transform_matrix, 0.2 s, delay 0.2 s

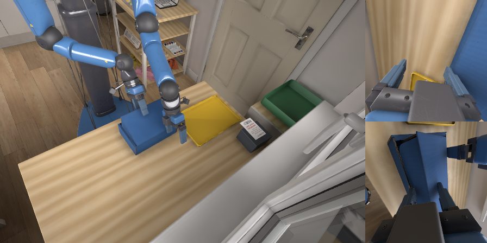R 485 3 113, 58 0 -81, 81 0 58, 53. L 666 68 91, 38 0 -93, -93 0 -38, 94. Base. Camera 1000 -291 834, -40 46 -79, 61 78 14
right matrix: -0.004 0.814 0.580 0.485 1.000 0.003 0.003 0.003 0.000 0.580 -0.814 0.113; gripper: 0.053
left matrix: 0.002 -0.926 0.378 0.666 -1.000 -0.003 -0.002 0.068 0.003 -0.378 -0.926 0.091; gripper: 0.094
base: 0.000 0.000 0.000

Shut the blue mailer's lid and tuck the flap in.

right matrix: -0.001 0.829 0.559 0.487 1.000 0.001 0.000 0.003 0.000 0.559 -0.829 0.110; gripper: 0.052
left matrix: 0.002 -0.927 0.376 0.666 -1.000 -0.003 -0.002 0.067 0.003 -0.376 -0.927 0.090
